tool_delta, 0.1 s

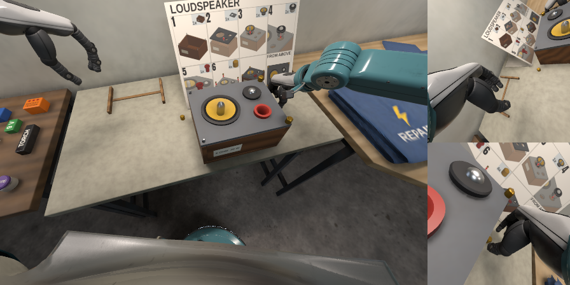R 204 384 387, 0 100 0, -27 0 96, 20, tips 15 22 124, 15 71 125, 7 43 73. L -290 213 312, 0 100 0, -42 0 -91, 35, tips 15 -22 125, 21 -72 125, 4 -72 125. Base. Camera 427, 0 86 51, 100 0 0

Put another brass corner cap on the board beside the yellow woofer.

R499500505500500500499t500500500i500500500m500500500 L500500500500500500501t500501500i500500500m500500500 B500500500
